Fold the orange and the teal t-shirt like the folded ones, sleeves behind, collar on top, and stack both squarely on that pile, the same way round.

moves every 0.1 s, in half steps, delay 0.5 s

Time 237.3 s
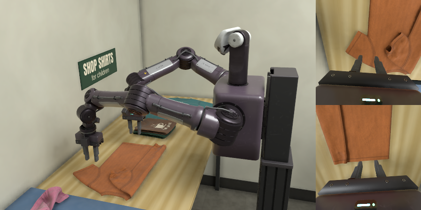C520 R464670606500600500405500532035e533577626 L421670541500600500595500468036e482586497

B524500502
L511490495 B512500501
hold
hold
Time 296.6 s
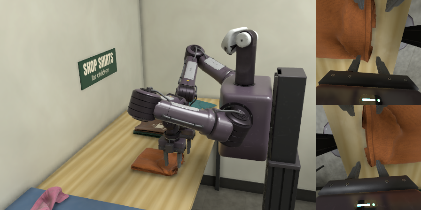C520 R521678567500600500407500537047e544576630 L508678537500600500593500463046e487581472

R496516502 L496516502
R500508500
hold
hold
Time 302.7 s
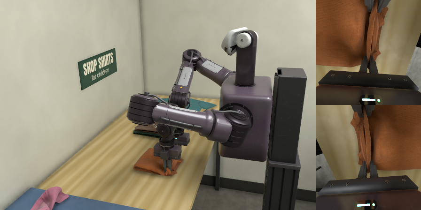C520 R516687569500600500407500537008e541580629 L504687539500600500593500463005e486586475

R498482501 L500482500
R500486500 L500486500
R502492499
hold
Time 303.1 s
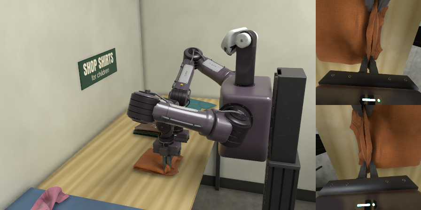C520 R516682569500600500407500537008e543578629 L503682539500600500593500463005e487583474

L502500499
hold
hold
R502502499 L502502499
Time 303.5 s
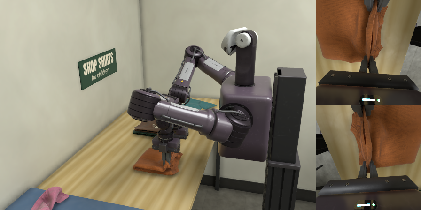C520 R515678570500600500407500537008e543576629 L503678539500600500593500463005e487582473

R502506499 L500504500
R502510499 L498508501501500502500
R502512499 L499510503
R502512499 L499510503502502504500
R502512499 L496510502
R502512499498500501500 L498510501502500504500
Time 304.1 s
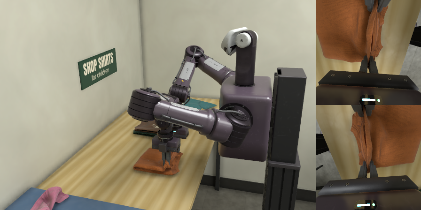C520 R515679570500600500407500537008e543577629 L503679539500600500593500463005e487582473

R502512499 L498510501
R502512499e494502496 L498510501501500502500
R502512499 L496510502501500502500
R499510498 L498508501
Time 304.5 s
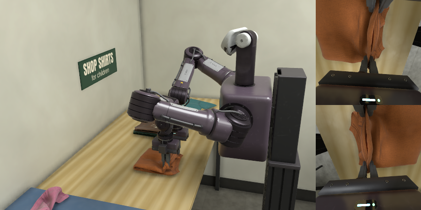C520 R515681570501600500407500537008e542578629 L502681540498600501593502462005e486583474

R502508499 L501506502501500502510
L504502500502500504500
L508500499502500504518
L509500496
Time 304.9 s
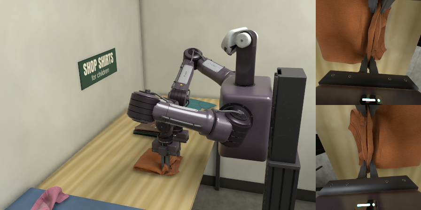C520 R515684570500600500407500537008e541579629 L501684540496600501593504463005e486584475

L511500495501500502517
L511500495
L511500495501500502509
L511500495
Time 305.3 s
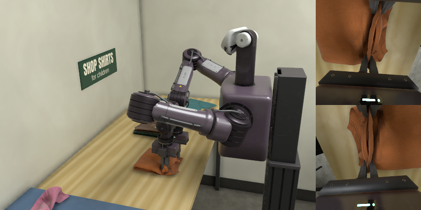C520 R515686570500600499407501537008e541580629 L501685541494600502593506463008e486585475

L510500498501500502500
L506500498501500502500
Le503494503
L502498499
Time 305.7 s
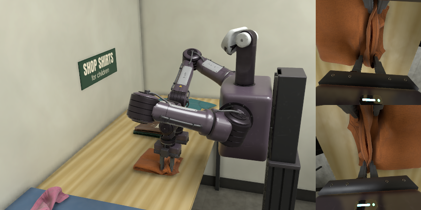C520 R515686570500600499407501537008e541580629 L503685540493600502593507463038e486585475

hold
hold
hold
hold
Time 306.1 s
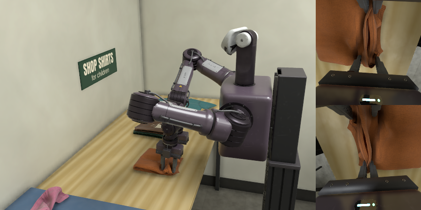C520 R515686570500600499407500537008e541580629 L504685539492600503592509463041e486584476

L500504500
L496508502502500504500
L494512502
L494512502
L496508502
L501502502
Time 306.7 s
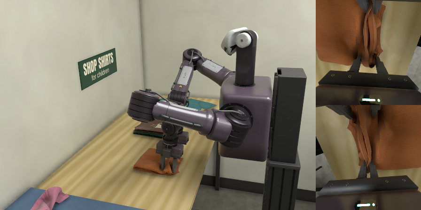C520 R515686570500600499407500537008e541580629 L504685540492600503592509463041e486584476

hold
L502502499
L500504500
hold
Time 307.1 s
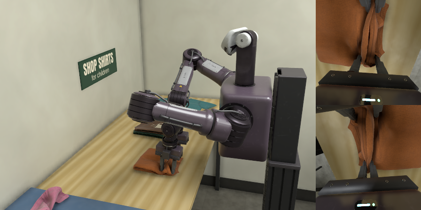C520 R515686570500600500407500537008e541580629 L503687540490599504592510463041e486585477

hold
L502504499
hold
hold
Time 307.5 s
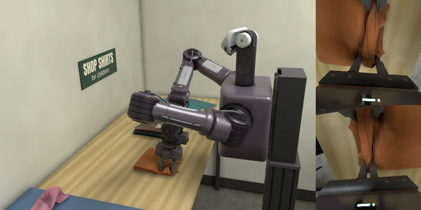C520 R515686570500600500407500537008e541580629 L503688540490599504592510463041e486586477

L501504502500500500496
hold
L502504499500500500492
hold
L502506499501500502490
hold
L504504498501500502494
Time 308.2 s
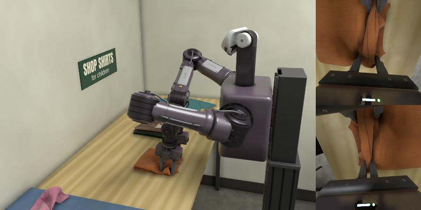C520 R515686570500600500407500537008e541580629 L503688540490599504592511463041e486586477

hold
L504506498501500502495
hold
L504506498501500502496
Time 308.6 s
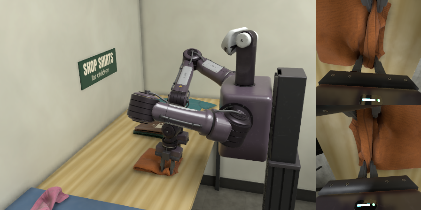C520 R515686570500600499407500537008e541580629 L503688540488599504592513463032e486586477

L504506498501500502500
L504504498501500502495
L504506498501500502500
L502506499502500504495
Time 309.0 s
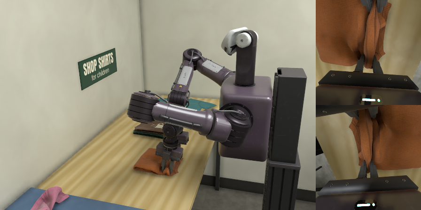C520 R515686570500600500407500537008e541580629 L503688540486599505592515463023e486586478

L502506499502500504500
L503506497501500502494
L503506497500500500493
hold
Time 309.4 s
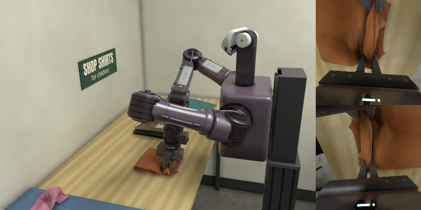C520 R515686570500600500407500537008e541580629 L503688540484599506592517464016e486585478

hold
hold
hold
hold
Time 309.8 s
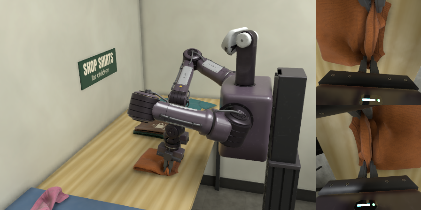C520 R515686570500600499407500537008e541580629 L503688540482598507591519464007e486585478

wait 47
R500496500501500502500 L501500497499500498500
R500492500 L501494497498500496500
R500486500501500502500 L501488497498500494500
R500482500501500502500 L499480498498500494500
R499482498501500502500 L499476498498500494500
R501482497502500504500 L499476498497500493500
R502482499 L500476500497500493500
R500482500503500501500 L500478500498500494500
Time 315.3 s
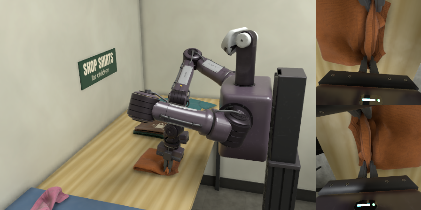C520 R515684570499600500407499537008e541579629 L503687540485599506592517464006e486585477

R500486500 L499482498498500496500
R499490498501500502500 L499486498498500496500
R500494500 L502492499
hold
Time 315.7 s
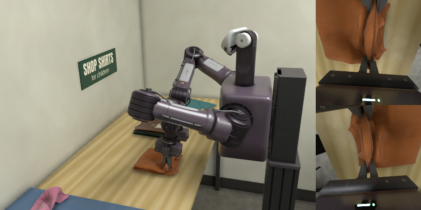C520 R515680570497600501407497537008e543577629 L502681540490599504592511463006e487583475

R502498499
hold
hold
hold
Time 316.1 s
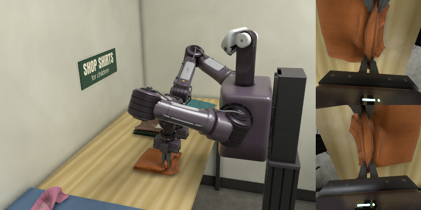C520 R514678570497600502407496537008e543576629 L502679540492600503593508463006e487581473

R502504499 L502504499
R502508499 L502506499
R502510499 L502508499499500498500
R502510499 L502510499
R502512499501500502500 L502512499
R502512499 L502510499
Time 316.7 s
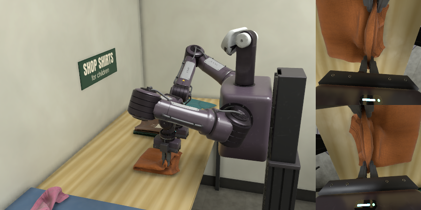C520 R514678570497600502407496537008e543576629 L502679540492600503593508463006e487582474

R504514498 L502510499499500498500
R502514499e495504498 L502512499
R503512501e497500497 L504512498
R502510499501500502500 L504510498501500497500
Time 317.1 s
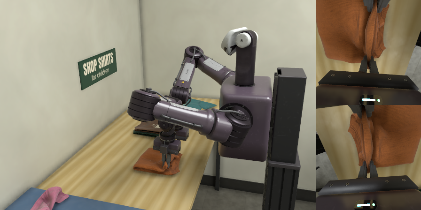C520 R514681570496600502407496537008e542577629 L502681540493600503593507463006e487583474

R504506498 L504506498
R504504498500500500507 L504504498499500498508
R506502498 L506502498
R507500497500500500517 L507500497499500498518
